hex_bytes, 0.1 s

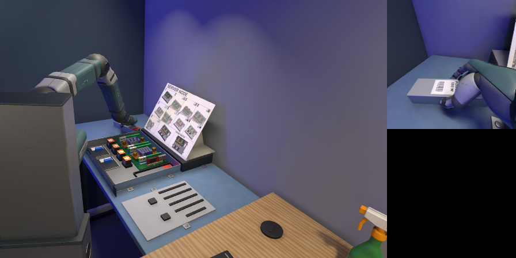R -350 664 1488, -42 72 55, 79 0 61, 33, tips 14 14 124, 15 78 126, 6 45 62. Base. Camera 1548, 4 40 92, 100 -9 0

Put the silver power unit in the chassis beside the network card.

8027FB7F8800800800CFD800800800800800800800800800800800800
